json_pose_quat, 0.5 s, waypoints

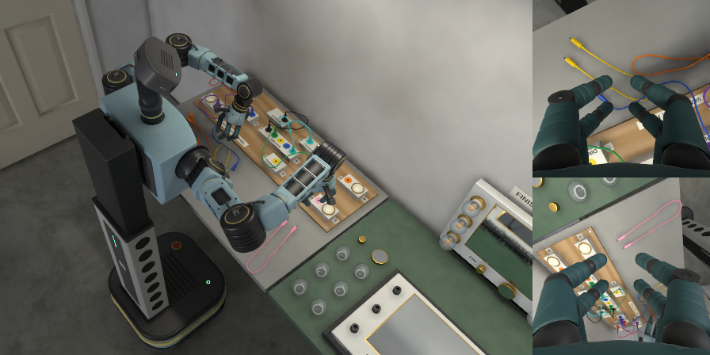R 309 -441 303, 5 12 -99, -92 40 0, 31, tips 19 -24 131, 19 24 131, -19 24 131, -19 -24 131. L 344 29 154, -35 18 -92, 45 89 0, 20, tips 19 18 131, 19 -18 131, -19 -18 131, -19 18 131. Base. Camera -440 -940 1500, 45 42 -79, 74 -66 7
{"right": {"position": [0.309, -0.441, 0.303], "rotation": [0.056, -0.546, 0.835, 0.038], "gripper": 0.031, "thumb": [0.019, -0.024, 0.131], "index": [0.019, 0.024, 0.131], "middle": [-0.019, 0.024, 0.131], "ring": [-0.019, -0.024, 0.131]}, "left": {"position": [0.344, 0.029, 0.154], "rotation": [0.197, -0.225, -0.953, -0.048], "gripper": 0.020, "thumb": [0.019, 0.018, 0.131], "index": [0.019, -0.018, 0.131], "middle": [-0.019, -0.018, 0.131], "ring": [-0.019, 0.018, 0.131]}, "base": [0.000, 0.000, 0.000]}

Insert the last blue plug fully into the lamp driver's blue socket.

{"right": {"position": [0.309, -0.440, 0.303], "middle": [-0.019, 0.024, 0.130]}, "left": {"position": [0.375, -0.013, 0.127], "rotation": [0.376, 0.038, -0.926, 0.017], "gripper": 0.019, "index": [0.019, -0.017, 0.131], "middle": [-0.019, -0.017, 0.131]}}
